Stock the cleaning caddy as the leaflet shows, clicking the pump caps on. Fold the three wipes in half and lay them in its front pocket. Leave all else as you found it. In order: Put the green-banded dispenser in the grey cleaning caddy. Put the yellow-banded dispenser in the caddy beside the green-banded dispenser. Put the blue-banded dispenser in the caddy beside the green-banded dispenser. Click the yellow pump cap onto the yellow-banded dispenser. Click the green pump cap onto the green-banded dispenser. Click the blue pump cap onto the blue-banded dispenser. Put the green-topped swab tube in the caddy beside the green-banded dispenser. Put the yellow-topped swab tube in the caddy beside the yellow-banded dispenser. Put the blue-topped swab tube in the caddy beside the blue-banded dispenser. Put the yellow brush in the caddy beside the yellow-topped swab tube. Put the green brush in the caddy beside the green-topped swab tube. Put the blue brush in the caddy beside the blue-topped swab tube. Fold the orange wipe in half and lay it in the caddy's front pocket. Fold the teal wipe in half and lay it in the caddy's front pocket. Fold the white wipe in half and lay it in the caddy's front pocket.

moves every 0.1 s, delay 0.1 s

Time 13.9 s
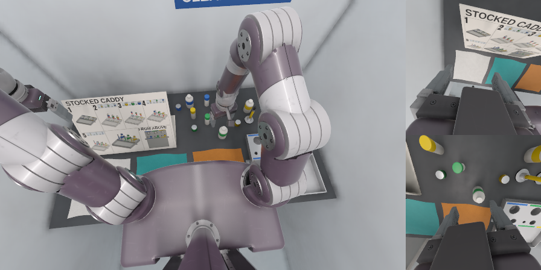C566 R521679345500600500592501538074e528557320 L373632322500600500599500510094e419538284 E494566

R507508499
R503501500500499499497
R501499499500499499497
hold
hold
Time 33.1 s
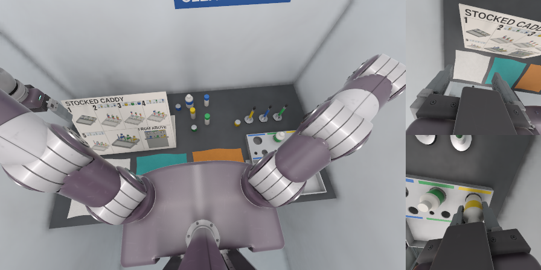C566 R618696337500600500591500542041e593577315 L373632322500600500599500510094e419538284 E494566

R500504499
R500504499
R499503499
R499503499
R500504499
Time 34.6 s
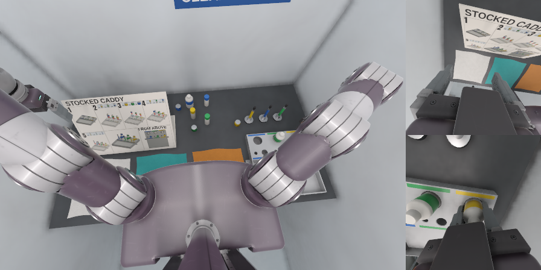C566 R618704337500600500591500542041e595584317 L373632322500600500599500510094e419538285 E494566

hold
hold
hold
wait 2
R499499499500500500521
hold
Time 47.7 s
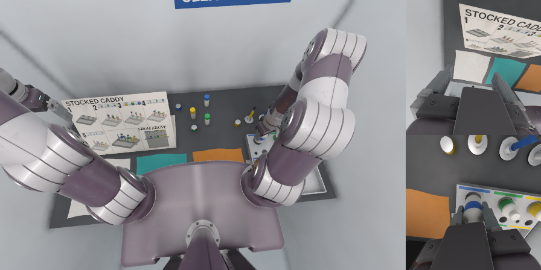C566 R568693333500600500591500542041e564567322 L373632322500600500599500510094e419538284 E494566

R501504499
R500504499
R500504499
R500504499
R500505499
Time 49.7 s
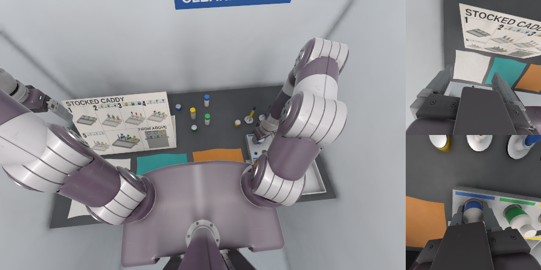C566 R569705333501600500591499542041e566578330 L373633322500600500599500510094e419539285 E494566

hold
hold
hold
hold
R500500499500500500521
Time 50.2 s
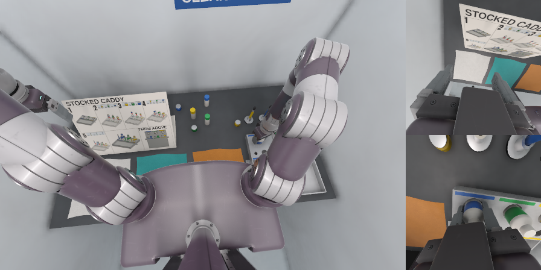C566 R569705333500600500591500542041e567577329 L373633322500600500599500510094e419538284 E494566

hold
hold
hold
hold
hold
R501491499
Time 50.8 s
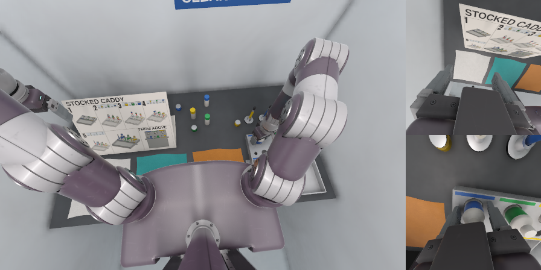C566 R568705333500600500591500542062e567578329 L373633322500600500599500510094e419538285 E494566

R501483499
R500474499
R500468500
R498464501500499500500e493467488 Le500500500
R496466502500497500497e492468493 Le500500499
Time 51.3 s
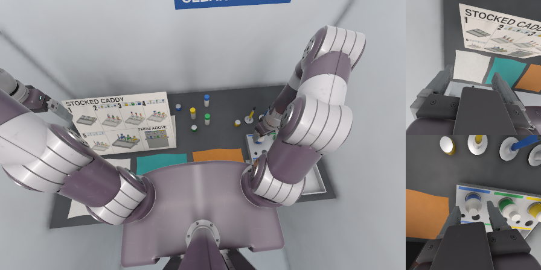C566 R568692333500600501591499542062e565567324 L373633322500600500599500510094e419538285 E494566

R490477505499491500500e488479497
R485488508499486500500e484490501
R482493511500484501500e484496503
R481495511500483501497e485498504
R481495510500483501500e484499503
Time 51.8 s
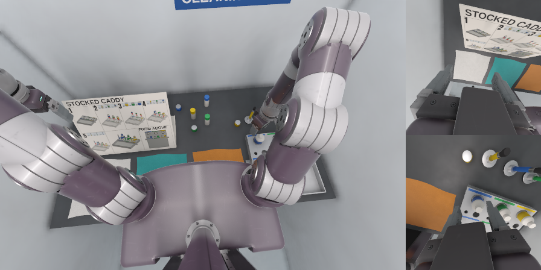C566 R561683338500600500579500561056e558558323 L373633322500600500599500510094e419539285 E494566

R481495511500484500500e484499503
R483498514500484500500e486502505
R485501517500484501500e489505507
R487503519500484501500e490507508
R488504521501484501496e491509510
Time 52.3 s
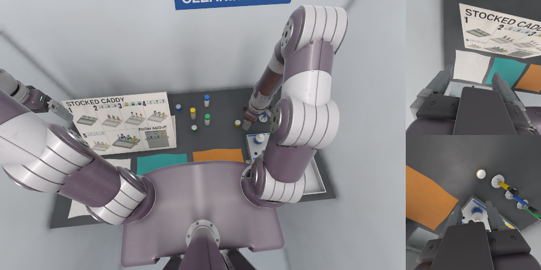C566 R552683346500600499556500583056e550558325 L373633322500600500599500510094e419539285 E494566

R489504522501484501500e491509510
R489506521500484500500e492511511
R492513519500487500500e494516513
R495521515501491500500e497521515
R499528511e500526517
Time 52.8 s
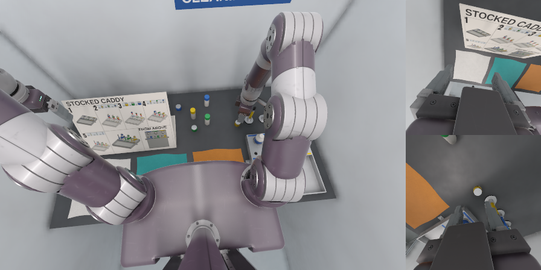C566 R546688358500600499532501595052e545564332 L373633322500600500599500510094e419538285 E494566

R502530508501499501500
R503525505
R503518503501500500500
R502509500
R501502499
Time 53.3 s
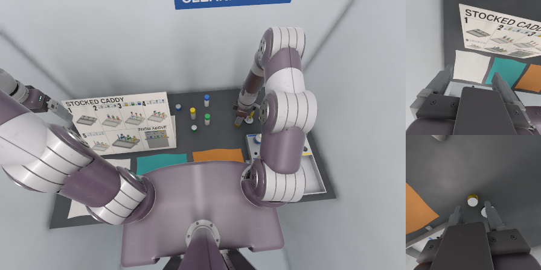C566 R547701361500600500529500596052e545577339 L373633322500600500599500510094e419538284 E494566

hold
hold
R501503499
R501507499500500500497
R500510498
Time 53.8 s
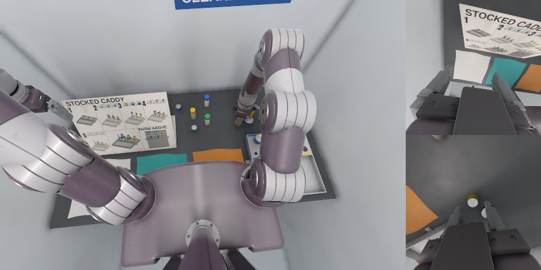C566 R547702361500600500529500596052e546578339 L373633322500600500599500510094e419538284 E494566

R500513498
R501516498
R501517498
R500516499
R500514499
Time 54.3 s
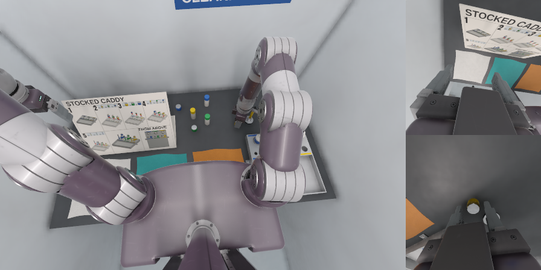C566 R547711361500600500529500596049e546585342 L373633322500600500599500510094e419538284 E494566

R501511499
R501508499
hold
hold
R500500499500500500469
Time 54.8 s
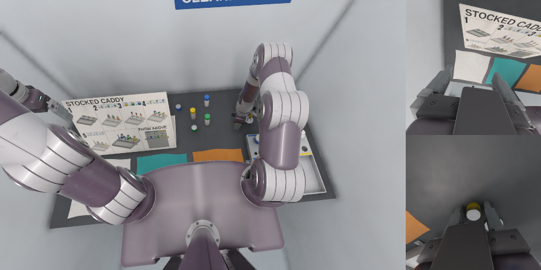C566 R547715361500600500529500596049e546590343 L373633322500600500599500510094e419538284 E494566

hold
hold
hold
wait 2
R501492499
R501483499
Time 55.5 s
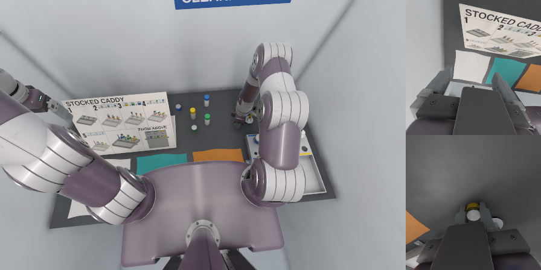C566 R547715361500600500529500596030e546590343 L373633322500600500599500510094e419538284 E494566

R500474499
R500467498
R501461498
R501456498
R503456496
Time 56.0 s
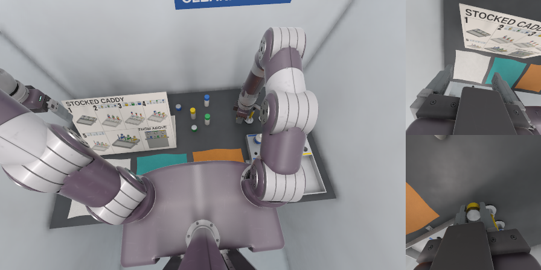C566 R547698360500600500529500596030e545576338 L373633322500600500599500510094e419538284 E494566

R506459493499501500500
R515467486499506500500
R526475478500510500500
R532481474500511500500
R535485475499512500500
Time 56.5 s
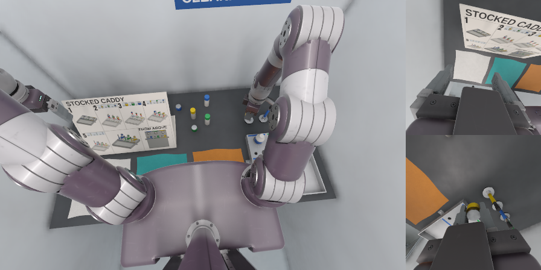C566 R555680353500600501538499592030e550559327 L373633322500600500599500510094e419539284 E494566

R539491481499513500500
R543497486499514500500
R546500489499515499500
R547501491500515499500
R546501492500515499500
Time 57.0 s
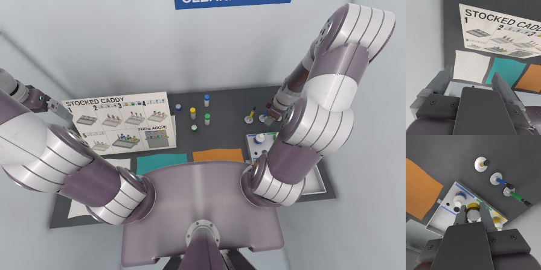C566 R577677345499600500561500580030e564555320 L373633322500600500599500510094e419539285 E494566

R546501491500515499500
R547500491500515499500
R547501491500515499500
R546502491499515499500
R544504491499514499500
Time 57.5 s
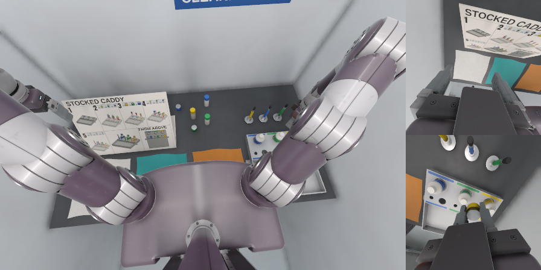C566 R601678340499600500580500560030e579558315 L373633322500600500599500510094e419539285 E494566

R537510493500512499500
R529516494500510499500
R521517495500507499500
R514514496500505499500
R507507497
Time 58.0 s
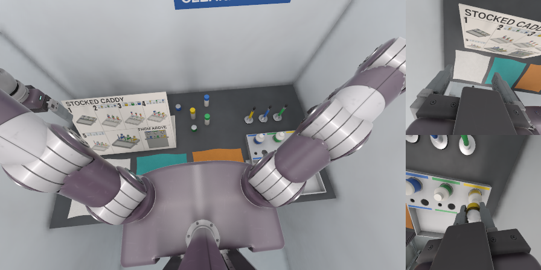C566 R617685337499600500590501544030e590566313 L373633322500600500599500510094e419539285 E494566

hold
hold
hold
hold
hold
R499501499
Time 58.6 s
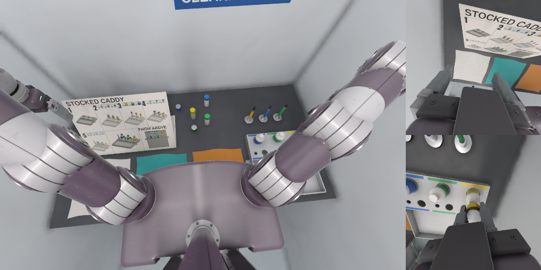C566 R619686337500600500591500542030e592568313 L373633322500600500599500510094e419539285 E494566

R499502500
R499503500
R499504499
R500504499
R500503499
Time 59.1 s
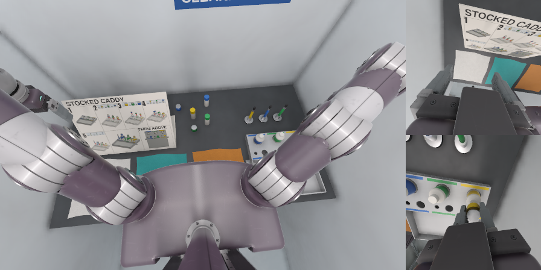C566 R618688337500600500591500542030e592569314 L373633322500600500599500510094e419539285 E494566

R500503499
R500504499
R500504499
R499503499
R499503499
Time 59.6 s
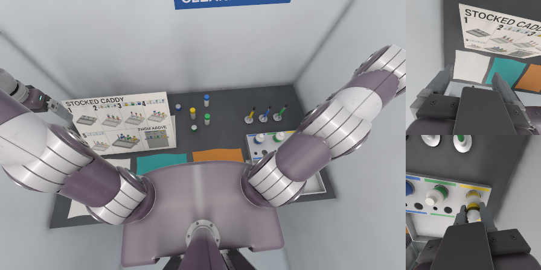C566 R618690337500600500591500542030e593571315 L373633322500600500599500510094e419539285 E494566

R500504499
R500504499
R500503499
R500503499
R500503499
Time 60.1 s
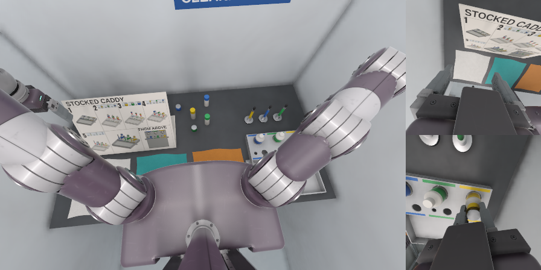C566 R618693337500600500591500542030e593573315 L373633322500600500599500510094e419539285 E494566

R500504499
R500504499
R500499499
hold
hold
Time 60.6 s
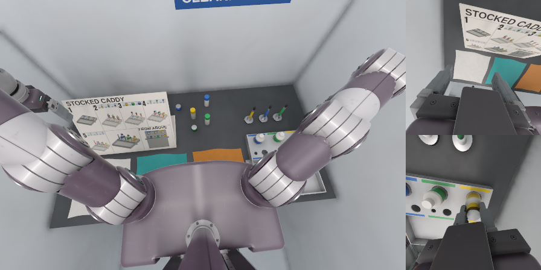C566 R618693337500600500591500542030e594574316 L373633322500600500599500510094e419539285 E494566

hold
hold
hold
R500500499
R500503499
R500505499
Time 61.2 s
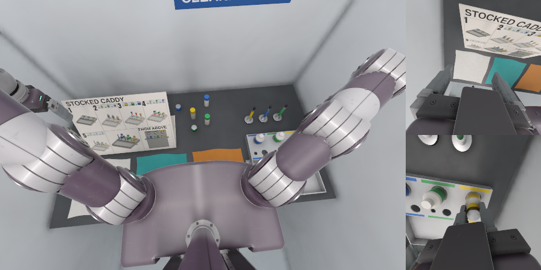C566 R618694337500600500591500542030e594574316 L373633322500600500599500510094e419539285 E494566

R500507499
hold
hold
hold
hold
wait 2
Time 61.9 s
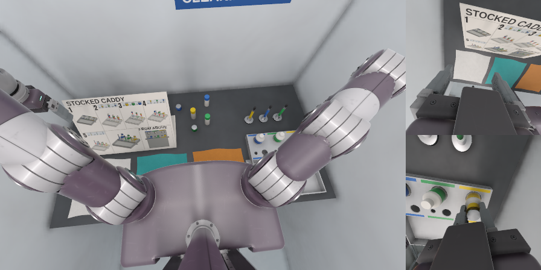C566 R619694338500600500591500542030e595575316 L374633322500600500599500510094e419539285 E494566

hold
hold
R501502500
R500503499
hold
R500501499
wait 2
R500500499
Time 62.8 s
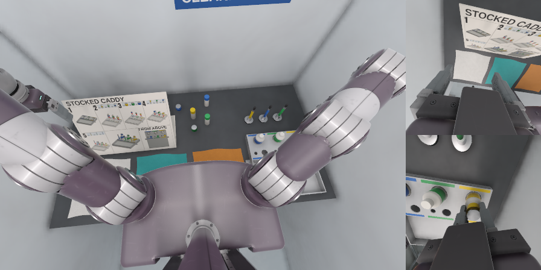C566 R618693337500600500591500542030e594574316 L373633322500600500599500510094e419539285 E494566

R500498499
R500497499
R499496499
R499497499
hold
hold
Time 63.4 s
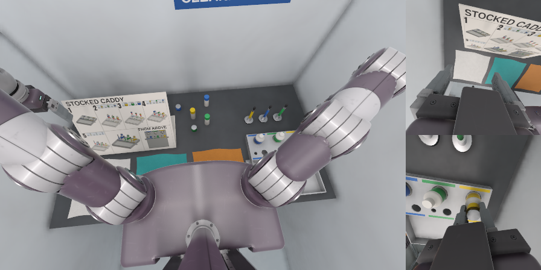C566 R618693337500600500591500542030e593574315 L373633322500600500599500510094e419539285 E494566

R500500499
R500501499
R500501499
R500501499
hold
hold
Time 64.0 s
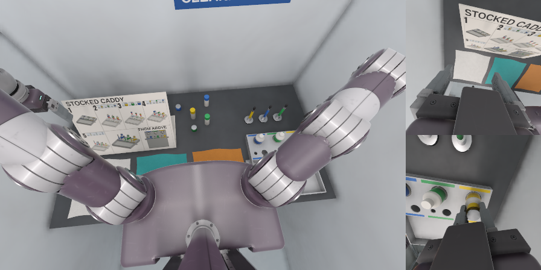C566 R618694337500600500591500542030e594574316 L373633322500600500599500510094e419539285 E494566

hold
R500500499500500500520
hold
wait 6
R499499499
hold
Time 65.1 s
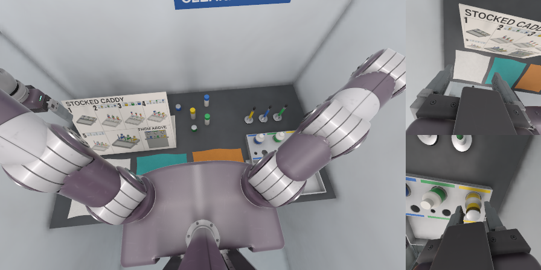C566 R618694337500600500591500542050e594574316 L373633322500600500599500510094e419539285 E494566

hold
hold
R500491498
R500483498
R499475499
R497470499
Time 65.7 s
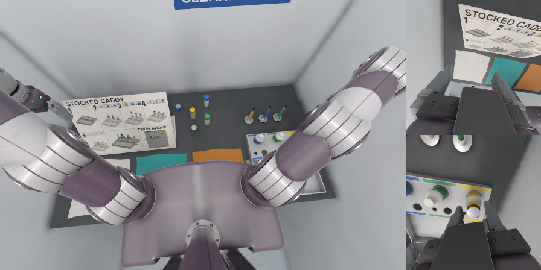C566 R618690337500600500591500542050e593572315 L373633322500600500599500510094e419539285 E494566

R489471500
R479478500
R467487501
R458495501
R455498501
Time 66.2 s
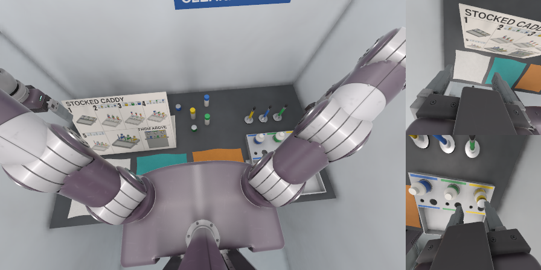C566 R609678338501600500591500542050e584560313 L373633322500600500599500510094e419539285 E494566

R455499501
R455499501
R455499501
R455499501
R455499502
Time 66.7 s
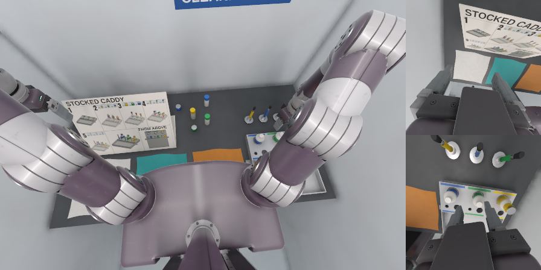C566 R585677339501600500591499542050e570555316 L373633322500600500599500510094e419539285 E494566

R456500502
R455501502
R455501504
R456501504
R456502504
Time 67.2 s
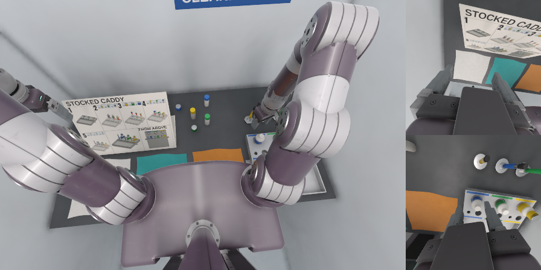C566 R560677342501600500591499542050e554554320 L373633322500600500599500510094e419539285 E494566

R455503505
R455503505
R456503505
R456502506
R455502505500500501500
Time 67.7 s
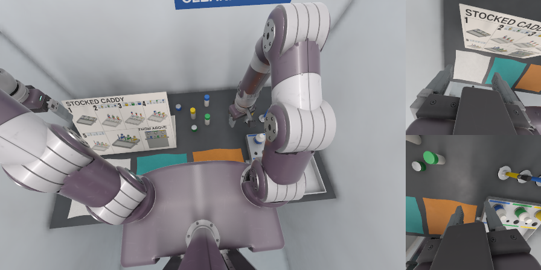C566 R536679345501600500591499542050e538555322 L373633322500600500599500510094e419539285 E494566

R455502505
R456503506
R456503505
R456503505
R457506506
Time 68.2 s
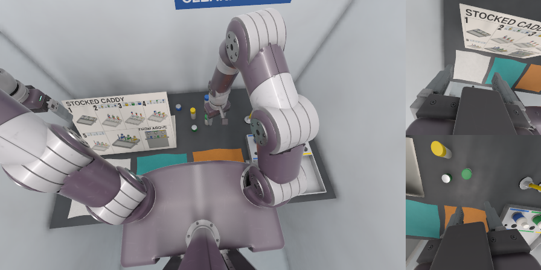C566 R512680348501600500591499542050e521559322 L373633322500600500599500510094e419538284 E494566

R460511506
R466521507
R471529508
R480531505
R489530503
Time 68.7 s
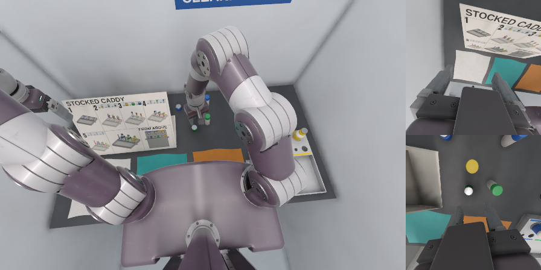C566 R491689352501600500591500542050e508570325 L374633322500600500599500510094e420538285 E494566

R496525501
R499518500
R501510499
R501503499
hold
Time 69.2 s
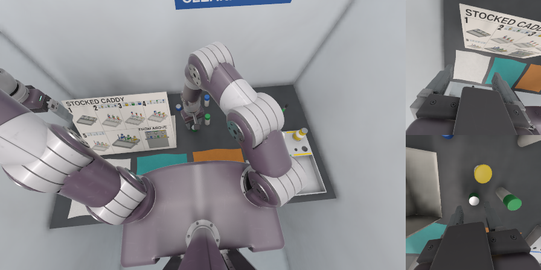C566 R488701353500600500591500542050e504580328 L374633322500600500599500510094e420538284 E494566

hold
hold
hold
R502499500
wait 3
R501503499
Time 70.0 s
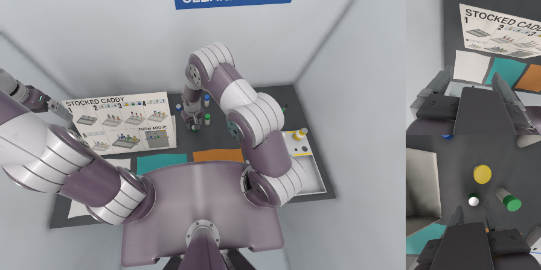C566 R488701353500600500591500542050e504580328 L374633322500600500599500510094e420538284 E494566

R501506500
R501510500
R501513500501500500497
R501516500
R501517500
